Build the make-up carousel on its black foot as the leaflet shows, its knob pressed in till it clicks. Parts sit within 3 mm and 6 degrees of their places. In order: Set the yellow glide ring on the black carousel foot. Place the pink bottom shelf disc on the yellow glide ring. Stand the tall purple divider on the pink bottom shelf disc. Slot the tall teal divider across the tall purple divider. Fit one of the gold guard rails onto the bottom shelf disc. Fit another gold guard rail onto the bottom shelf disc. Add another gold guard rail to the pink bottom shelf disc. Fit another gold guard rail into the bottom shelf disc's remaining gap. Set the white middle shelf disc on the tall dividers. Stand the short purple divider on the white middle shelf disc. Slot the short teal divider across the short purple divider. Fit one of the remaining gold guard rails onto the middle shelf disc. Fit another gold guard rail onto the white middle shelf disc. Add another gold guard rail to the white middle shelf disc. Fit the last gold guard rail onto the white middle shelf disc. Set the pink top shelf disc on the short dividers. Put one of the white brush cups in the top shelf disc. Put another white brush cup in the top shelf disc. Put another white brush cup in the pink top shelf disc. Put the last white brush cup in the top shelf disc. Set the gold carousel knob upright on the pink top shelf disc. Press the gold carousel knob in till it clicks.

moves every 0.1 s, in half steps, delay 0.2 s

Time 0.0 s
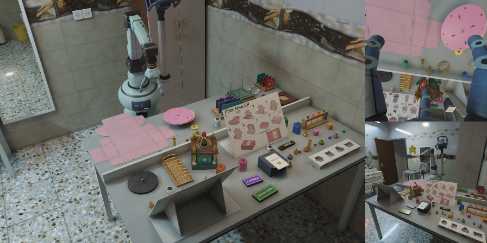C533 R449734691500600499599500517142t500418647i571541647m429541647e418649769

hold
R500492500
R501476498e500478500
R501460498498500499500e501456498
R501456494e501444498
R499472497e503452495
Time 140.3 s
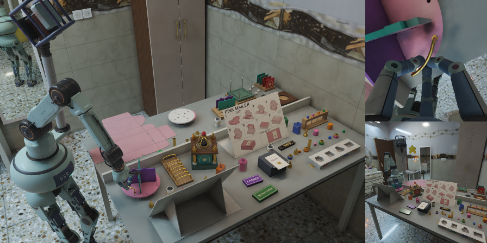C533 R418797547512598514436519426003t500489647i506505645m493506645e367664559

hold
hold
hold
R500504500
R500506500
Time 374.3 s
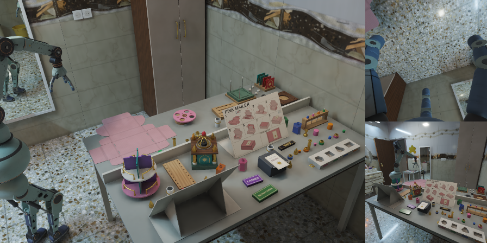C533 R293746737500600500409500541142t500418647i571541646m429541647e251648669

B545517469
B548518466
B551520464
B554521462
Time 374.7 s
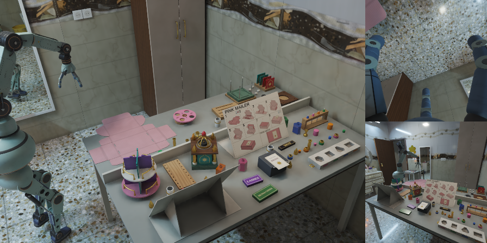C533 R305746751500600500413500549142t500418647i571541646m429541647e257648686

B556521461
B558522459
B561523457
B563524456
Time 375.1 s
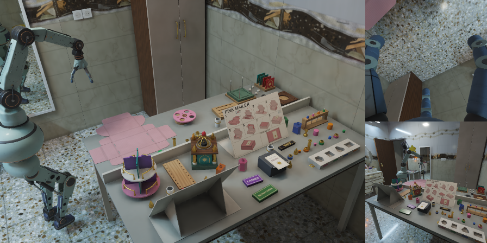C533 R322746767500600500420500560142t500418647i571541646m429541647e267648707

B564524455
B566524454
B567525454
B568525453
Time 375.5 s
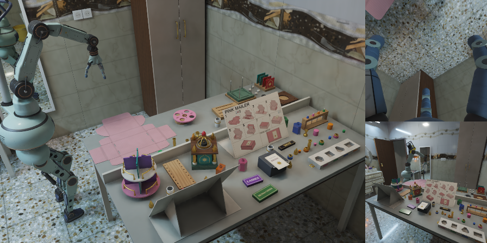C533 R345746782500600500429500570142t500418647i571541646m429541647e281648731

B569526451
B568526452
B569526452
B568525453
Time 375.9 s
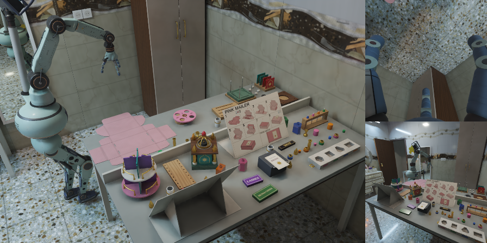C533 R371747795499600500440500580142t500418647i571541646m429541647e300648753

B567525453
B567525453
B565524454
B565524455
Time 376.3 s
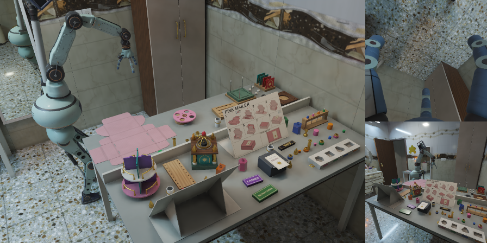C533 R398747805499600500452500588142t500418647i571541646m429541647e322648774

B562523457
B560523458
B559522459
B554521462
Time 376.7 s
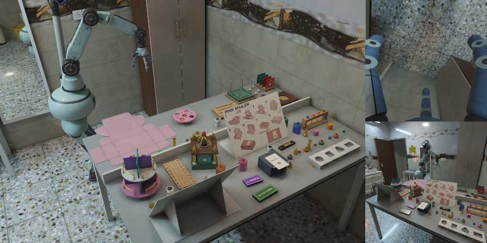C533 R425746809500600500465500594142t500418647i571541646m429541647e346648789

B553520463
B548519466
B545517468
B542516470
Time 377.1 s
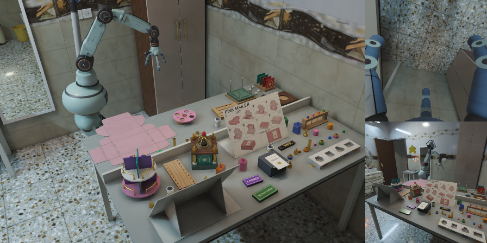C533 R449747811499600500476500597142t500418647i571541646m429541647e368648800

B538515474
B535514476
B530512478
B526511481
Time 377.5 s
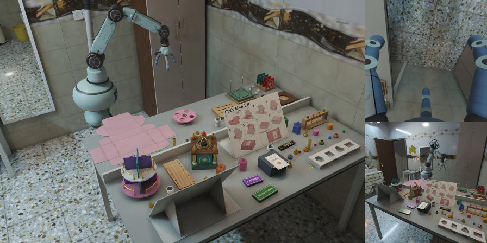C533 R466747809499600500485500599142t500418647i571541646m429541647e385648806

B522509485
B517507488
B513505491
B509504494
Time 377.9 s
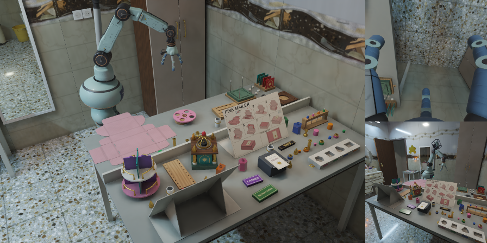C533 R477747808499600500490500600142t500418647i571541646m429541647e397648810

B505502497
hold
hold
hold
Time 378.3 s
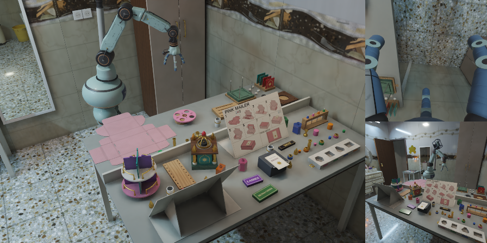C533 R480747808499600500492500600142t500418647i571541646m429541647e401648811

hold
hold
hold
hold
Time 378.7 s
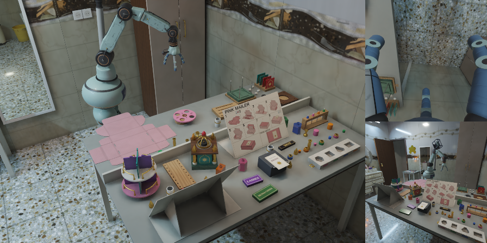C533 R480746807500600500492500600142t500418647i571541646m429541647e401648811

R503512474500504500500
R511526444500510500500
R516538415500516500500
R519546396500518500500
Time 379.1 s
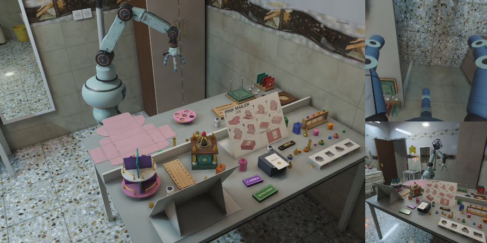C533 R480748804499600500494500600142t500418647i571541646m429541647e402648810

R519554387498520499500
R521556381498522499500
R521554381498520499500
R520556378498520499500
